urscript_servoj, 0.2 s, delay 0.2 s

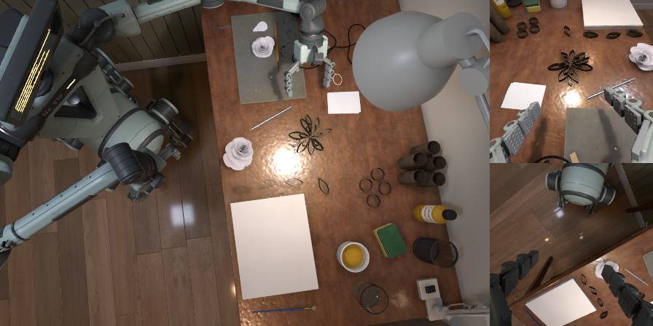R joints 128 18 -97 87 -55 97 -111, 481 2 969, 0 0 -100, 0 100 0, 116. L joints 63 66 -35 69 96 -87 -34, 646 479 835, 46 -44 -78, -57 -81 12, 116. Torso joints 194. Camera 690 76 1774, -7 11 -99, 80 61 1
servoj([2.2306, 0.3189, -1.6846, 1.5224, -0.9515, 1.7007, -1.9344]) # right
rq_move(0) # right
servoj([1.0996, 1.1449, -0.6026, 1.1989, 1.6839, -1.5116, -0.5999]) # left
rq_move(0) # left
set_torso([0.194])

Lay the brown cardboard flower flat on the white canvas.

servoj([2.2304, 0.3189, -1.6841, 1.5213, -0.9508, 1.7013, -1.9348]) # right
servoj([1.2064, 1.0397, -0.6681, 1.1916, 1.5905, -1.4376, -0.5943]) # left
